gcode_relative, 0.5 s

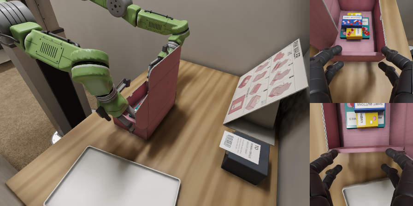R 572 -142 884, 1 26 -97, 100 -1 0, 93, tips 18 -53 146, 18 56 146, -18 51 147, -18 -51 147. L 562 137 891, -1 -72 -69, -100 1 0, 76, tips 18 46 146, 18 -46 147, -18 -46 147, -18 46 147. Base. Camera 854 -410 1318, -36 64 -68, 86 51 3

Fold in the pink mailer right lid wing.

T1 G91 G1 X-0.4 Y-2.4 Z5.8 A0.2 B-0.5 C-0.1 S87.7
T2 G91 G1 X-1.9 Y0.5 Z-23.2 A0.0 B0.0 C0.4 S75.7
